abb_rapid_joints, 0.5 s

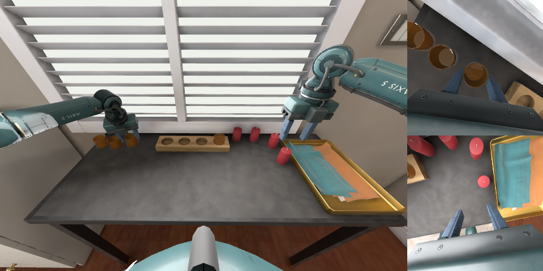R joints 101 57 -84 101 -81 103 -133, 450 -282 173, 1 0 -100, -1 -100 0, 55. L joints 93 49 -98 80 -100 74 -127, 592 331 51, 27 8 -96, 34 -94 1, 50. Torso joints 256. Base. Head 0 38. Camera 116 0 437, 79 0 -62, 0 -100 0
T_ROB_R: MoveAbsJ [100.7,56.9,-84.0,101.5,-81.4,103.2,-133.3], vmax, fine, tool0;
T_ROB_R: g_MoveTo 54.5;
T_ROB_L: MoveAbsJ [92.8,48.8,-98.2,79.8,-99.8,73.5,-127.1], vmax, fine, tool0;
T_ROB_L: g_MoveTo 50.5;
Set_torso [256.5];
Set_base [0.0,0.0,0.0];
Set_head [0.0,38.1];

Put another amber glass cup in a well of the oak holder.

T_ROB_L: MoveAbsJ [95.8,48.7,-96.8,80.8,-98.4,77.4,-127.4], vmax, fine, tool0;
T_ROB_L: g_MoveTo 45.6;
Set_base [0.0,-0.2,0.0];
Set_head [-0.2,38.1];
